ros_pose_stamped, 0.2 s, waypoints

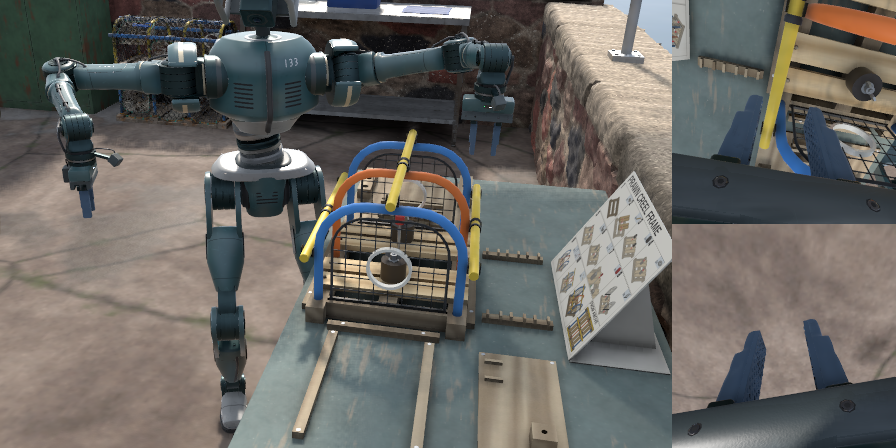R 264 -463 121, 2 0 -100, 100 -4 2, 34. L 492 450 307, -1 0 -100, -38 -92 1, 37. Base. Camera 1898 -184 826, -88 18 -43, 20 98 2
right_pose: {position: {x: 0.2636, y: -0.4625, z: 0.1208}, orientation: {x: 0.721, y: 0.693, z: 0.005, w: 0.006}}
right_gripper: {position: 0.0339}
left_pose: {position: {x: 0.4915, y: 0.4504, z: 0.3070}, orientation: {x: 0.981, y: -0.195, z: -0.003, w: 0.002}}
left_gripper: {position: 0.0366}
base: {forward: 0.0000, left: 0.0000, turn_left: 0.000}

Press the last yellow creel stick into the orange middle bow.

finished: true
